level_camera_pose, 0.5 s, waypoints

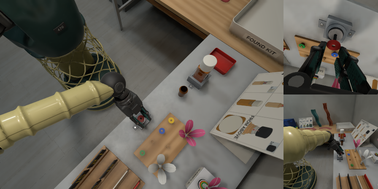R -33 692 133, 39 85 -36, 69 -1 73, 31. Camera 784, -5 94 34, 100 5 0
R492673283539585464569499573031

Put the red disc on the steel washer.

R492674284539585464569499573028
